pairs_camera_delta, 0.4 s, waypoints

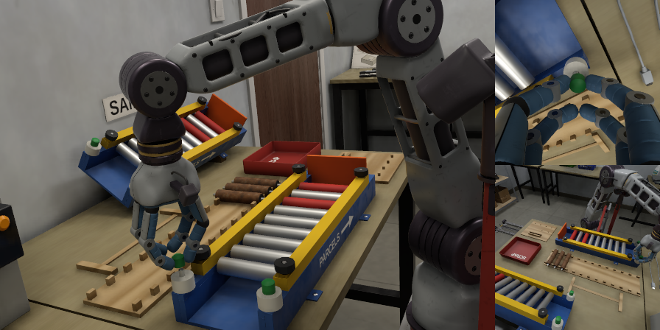R -110 128 733, 5 93 38, -83 25 -50, 13, tips 19 -14 147, 18 15 146, -18 9 144, -18 -7 144. Camera 434, -10 -95 -30

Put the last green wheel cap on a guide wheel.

position x=+2 y=+6 z=+2 rotation rx=-0.1 ry=+0.0 rz=+0.0 grip=-13 thumb thumb_x=+0 thumb_y=+5 thumb_z=-2 index index_x=+0 index_y=-7 index_z=-2 middle middle_x=+0 middle_y=+1 middle_z=+0 ring ring_x=+0 ring_y=-1 ring_z=+0
